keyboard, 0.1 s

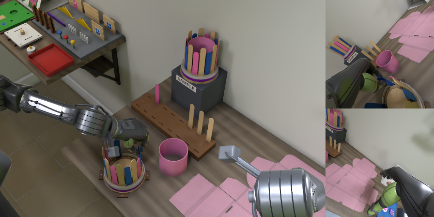R 218 616 321, 0 100 0, 71 0 70, 96, tips 15 -12 123, 21 106 124, 4 106 125, -13 107 122, -28 104 102. L -76 905 669, 8 99 6, -88 10 -46, 0, tips 15 -38 124, 16 -55 125, 6 -45 63, -10 -43 56, -22 -42 51. Base. Camera 1015, 0 73 68, 100 0 0

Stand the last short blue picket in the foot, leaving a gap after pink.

L> z8 thumb 0 1 0 middle 0 3 2 ring 0 2 1 little 0 2 5
